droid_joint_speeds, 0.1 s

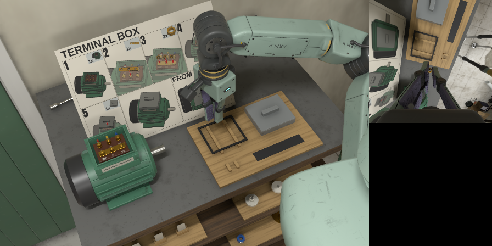R joints 29 112 -63 109 -59 106 -28, 557 211 1022, 0 0 -100, -88 -47 0, 7. Torso joints 582. Base. Camera -112 332 1855, 62 -4 -78, -17 -98 -8

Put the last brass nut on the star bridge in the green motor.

[-0.40, 0.02, -0.03, -0.24, -0.03, 0.12, -0.54, 0.95, 0.000, 0.000, 0.000, 0.00]
